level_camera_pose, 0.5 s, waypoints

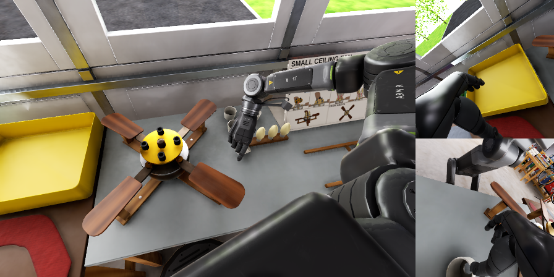R 129 549 375, 0 100 -1, -39 -1 -92, 47, tips 15 5 124, 15 89 126, 6 44 74, -10 40 66, -21 39 60. L -522 315 160, 0 100 0, 47 0 -88, 96, tips 15 12 123, 21 -106 124, 4 -106 125, -13 -107 122, -28 -104 102. Base. Head -28 52. Camera 641, 0 79 61, 100 0 0
R532637344500600499461499408047t500500500i500500500m500500500r500500500l500500500 L370579290500600500547500412096t500500500i500500500m500500500r500500500l500500500 B500500500 E500500

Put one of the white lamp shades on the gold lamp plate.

R537640344500600499457500410047 L369579290 E501500
